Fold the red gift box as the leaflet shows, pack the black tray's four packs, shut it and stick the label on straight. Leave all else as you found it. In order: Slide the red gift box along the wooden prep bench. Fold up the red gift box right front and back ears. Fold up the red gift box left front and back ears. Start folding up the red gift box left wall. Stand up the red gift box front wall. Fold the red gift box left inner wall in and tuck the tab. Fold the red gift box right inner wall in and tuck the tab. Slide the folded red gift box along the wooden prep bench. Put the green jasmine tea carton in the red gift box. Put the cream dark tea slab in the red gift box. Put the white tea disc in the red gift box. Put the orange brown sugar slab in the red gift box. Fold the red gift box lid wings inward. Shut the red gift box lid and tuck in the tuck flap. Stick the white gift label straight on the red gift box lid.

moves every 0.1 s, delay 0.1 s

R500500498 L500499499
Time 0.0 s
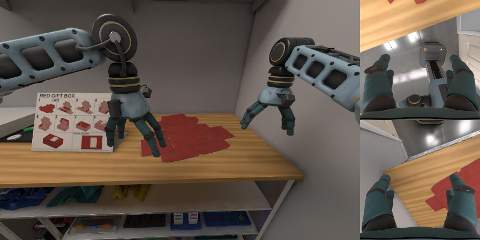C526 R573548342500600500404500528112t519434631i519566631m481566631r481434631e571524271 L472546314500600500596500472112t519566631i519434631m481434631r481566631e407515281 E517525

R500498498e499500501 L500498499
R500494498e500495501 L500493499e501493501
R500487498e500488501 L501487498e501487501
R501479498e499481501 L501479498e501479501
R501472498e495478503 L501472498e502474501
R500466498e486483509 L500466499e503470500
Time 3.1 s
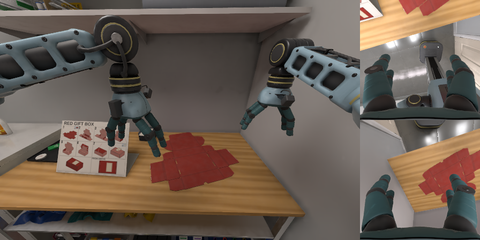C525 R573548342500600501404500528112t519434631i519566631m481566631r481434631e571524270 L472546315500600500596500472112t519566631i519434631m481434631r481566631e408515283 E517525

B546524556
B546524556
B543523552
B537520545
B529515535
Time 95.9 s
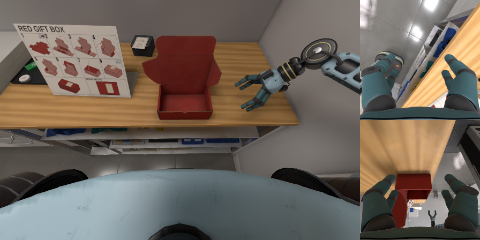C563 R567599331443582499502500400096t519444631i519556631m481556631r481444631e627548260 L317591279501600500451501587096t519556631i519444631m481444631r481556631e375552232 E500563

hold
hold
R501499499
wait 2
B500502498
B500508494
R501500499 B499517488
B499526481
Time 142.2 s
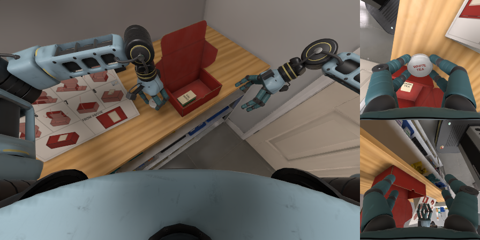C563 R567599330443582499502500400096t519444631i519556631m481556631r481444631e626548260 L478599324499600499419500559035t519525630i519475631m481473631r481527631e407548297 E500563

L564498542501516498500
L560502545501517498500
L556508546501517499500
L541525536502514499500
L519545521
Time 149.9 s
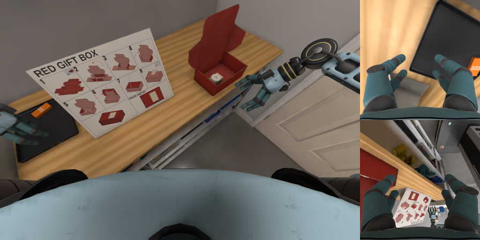C563 R567599331443582499502500400096t519444631i519556631m481556631r481444631e627548260 L365603291502600499414502551056t519536631i519464631m481464631r481536631e378546216 E500563

L452513551
L452513551
L452513551
L454512549
L461510542
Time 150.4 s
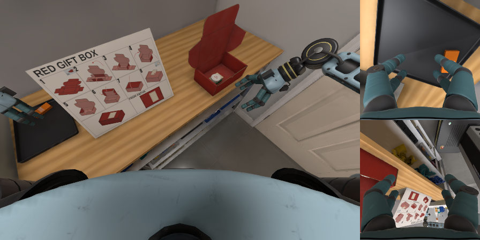C563 R567599331443582499502500400096t519444631i519556631m481556631r481444631e627548260 L345609312502600499414502551056t519536631i519464631m481464631r481536631e374548242 E500563

L469507533
L481504520
hold
hold
hold
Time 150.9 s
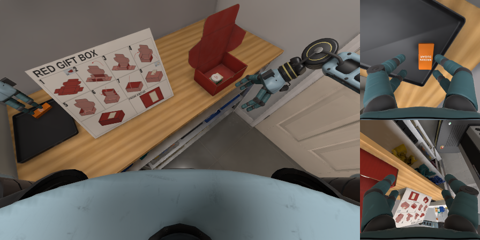C563 R567599330443582499502500400096t519444631i519556631m481556631r481444631e627548259 L333612324501600499414502551056t519536631i519464631m481464631r481536631e380550265 E500563

hold
hold
L501513501
L502525502
L501530502
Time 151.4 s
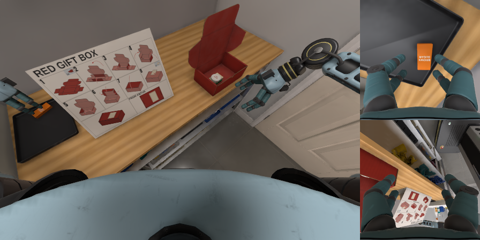C563 R567599330443582499502500400096t519444631i519556631m481556631r481444631e627548260 L332613325500600500414500551056t519536631i519464631m481464631r481536631e380551265 E500563

L501525501
L501515499
hold
L502501498
L503499498
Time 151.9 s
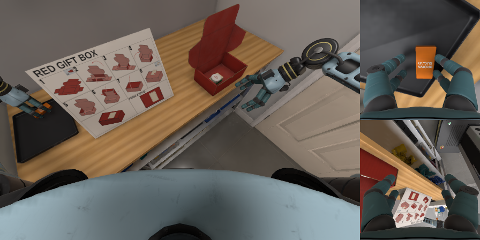C563 R567599330443582499502500400096t519444631i519556631m481556631r481444631e627548260 L332622325500600499414500551056t519536631i519464631m481464631r481536631e381554268 E500563

L507499496t499500501
L511499493
L513499491r500499500
L512499491
L508498494t500499500
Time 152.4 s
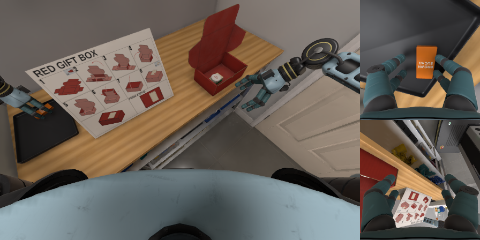C563 R567599330443582499502500400096t519444631i519556631m481556631r481444631e627548260 L335622324500600500414500551057t518537631i519464631m481464631r481537631e379553262 E500563

L501497498
L494496503
L489496506
L492499505
L497503502
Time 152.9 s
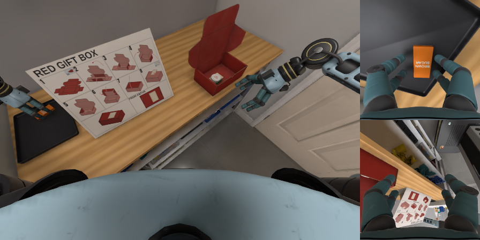C563 R567599330443582499502500400096t519444631i519556631m481556631r481444631e627548260 L336621324500600500414500551056t518536631i519464631m481464631r481536631e379553263 E500563

L501508499
L501509498
L501507498
hold
hold
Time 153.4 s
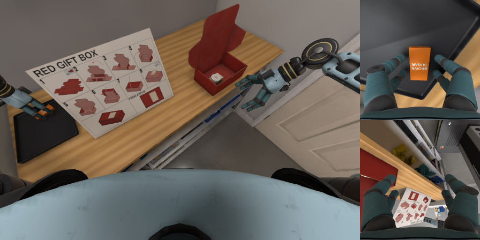C563 R567599330443582499502500400096t519444631i519556631m481556631r481444631e627548260 L334624325500600500414500551056t518536631i519464631m481464631r481536631e380554265 E500563

L501500499
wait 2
Lt500488500i500512500m500512500r500488500
hold
Lt500488500i500511500m500512500r500489500
Lt500495499i500506499m500507499r500494499
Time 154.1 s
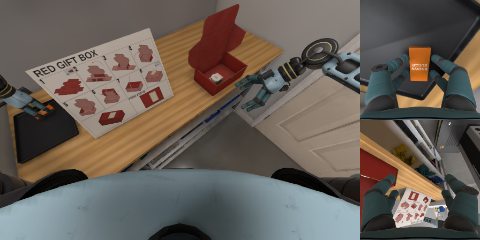C563 R567599330443582499502500400096t519444631i519556631m481556631r481444631e627548260 L334624325500600500414500551039t518527632i519473631m481471632r481527631e380555265 E500563

Lt500493498i500511497m500511497r500490497
Lt500490496i500516495m500516495r500485495
Lt500491497r500486496
hold
L500496499
L500490499
L500477499
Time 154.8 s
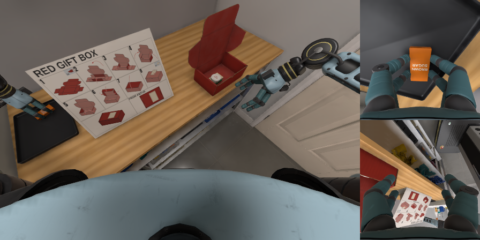C563 R567599330443582499502500400096t519444631i519556631m481556631r481444631e627548260 L334624324500600500414501551035t518525630i519475631m481474631r481524630e380555265 E500563

L501462499e496484495
L501460499
L501472498
hold
L501496499
